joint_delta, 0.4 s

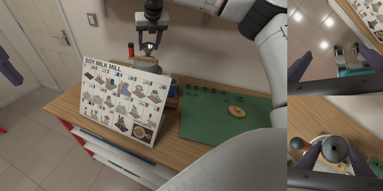R joints 117 43 -106 72 86 -82 51, 648 -364 275, 43 -19 -88, -40 -92 0, 71. L joints 145 27 -115 85 -43 99 -129, 416 146 373, 0 0 -100, 0 -100 0, 128. Torso joints 398. Base. Head -30 43. Camera 142 -42 493, 63 -37 -68, -50 -87 0

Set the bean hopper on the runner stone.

R498508500515496504511490 B500500500
